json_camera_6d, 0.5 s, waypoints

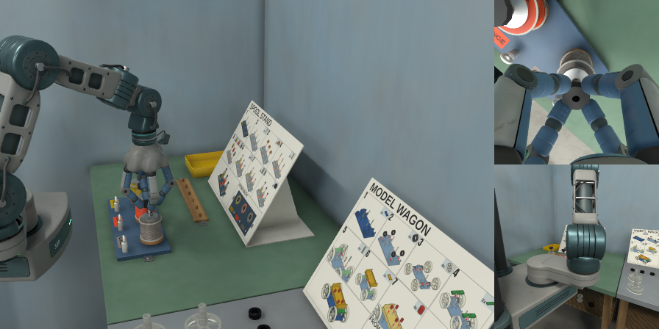R -246 92 1372, 0 92 39, 40 36 -84, 24, tips 0 -22 156, 21 0 155, 0 21 156, -22 0 156. Base. Camera 1544, 0 -92 -39
{"arm": {"position": [-0.246, 0.092, 1.372], "rotation": [0.918, -0.154, 0.367, 0.397, 0.358, -0.845], "gripper": 0.024, "thumb": [0.000, -0.022, 0.156], "index": [0.021, 0.000, 0.155], "middle": [0.000, 0.021, 0.156], "ring": [-0.022, 0.000, 0.156]}, "base": [0.000, 0.000, 0.000]}

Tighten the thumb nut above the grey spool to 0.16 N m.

{"arm": {"position": [-0.246, 0.091, 1.371], "rotation": [0.991, 0.051, -0.120, -0.130, 0.387, -0.913], "gripper": 0.009, "thumb": [0.000, -0.010, 0.150], "index": [0.003, 0.000, 0.145], "middle": [0.000, 0.002, 0.145], "ring": [-0.003, 0.000, 0.145]}, "base": [0.000, 0.000, 0.000]}
